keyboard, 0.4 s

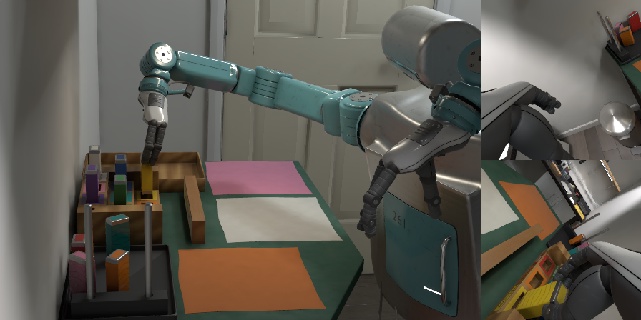R -177 497 1459, -19 97 -14, 18 -10 -98, 34, tips 15 22 124, 21 70 125, 4 71 125. L 230 373 881, 0 100 0, 88 0 47, 96, tips 15 12 123, 21 -106 124, 4 -106 125. Base. Camera 1416, 1 32 95, 100 -4 0

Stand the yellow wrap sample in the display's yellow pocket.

R> d1 f6 s1 e2 j1 x15
